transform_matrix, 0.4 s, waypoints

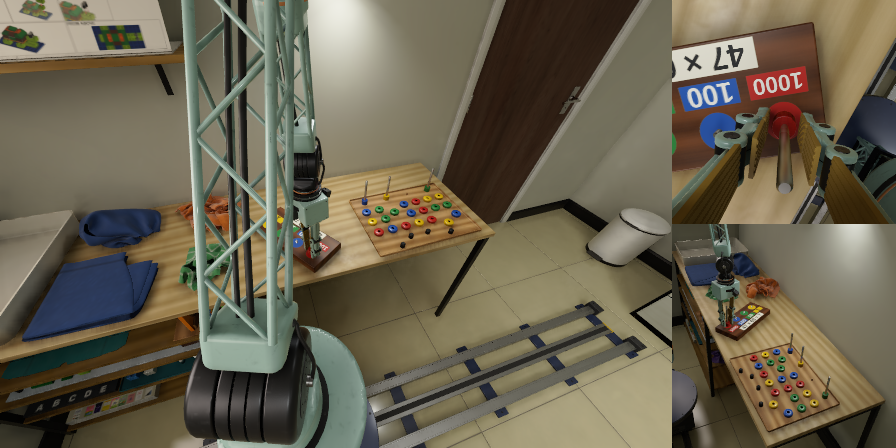R -138 -434 66, 0 0 -100, -27 96 0, 35. Base. Head -108 44. Camera -45 132 727, -22 -69 -69, -95 31 0
matrix: -0.962 -0.273 -0.001 -0.138 -0.273 0.962 0.001 -0.434 0.001 0.001 -1.000 0.066; gripper: 0.035
base: 0.000 0.000 0.000
head: -1.883 0.767

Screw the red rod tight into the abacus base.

matrix: -0.570 -0.821 -0.001 -0.138 -0.821 0.570 0.000 -0.434 0.001 0.001 -1.000 0.067
